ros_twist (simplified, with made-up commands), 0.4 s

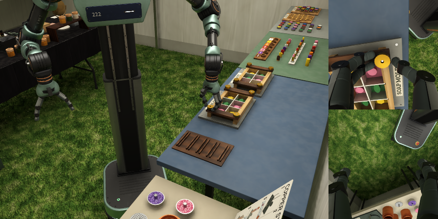R 269 -309 192, 0 0 -100, -38 92 0, 126, tips 0 -75 146, 12 74 147, -12 74 147. L 209 416 76, 0 0 -100, -80 -60 0, 32, tips 0 25 145, 12 -24 146, -12 -24 146. Base. Camera 1404 -9 881, -83 13 -55, 18 98 -4

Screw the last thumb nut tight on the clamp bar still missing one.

right_twist: {linear: {x: 0.000, y: 0.000, z: 0.000}, angular: {x: 0.00, y: 0.00, z: 0.00}}
right_gripper: {position: 0.126}
right_thumb: {thumb_x: 0.000, thumb_y: 0.000, thumb_z: 0.000}
right_index: {index_x: 0.000, index_y: 0.000, index_z: 0.000}
right_middle: {middle_x: 0.000, middle_y: 0.000, middle_z: 0.000}
left_twist: {linear: {x: 0.004, y: -0.003, z: -0.001}, angular: {x: 0.00, y: 0.00, z: 2.11}}
left_gripper: {position: 0.032}
left_thumb: {thumb_x: 0.000, thumb_y: 0.000, thumb_z: 0.000}
left_index: {index_x: 0.000, index_y: 0.000, index_z: 0.000}
left_middle: {middle_x: 0.000, middle_y: 0.000, middle_z: 0.000}
cmd_vel: {linear: {x: 0.000, y: 0.000}, angular: {z: 0.000}}
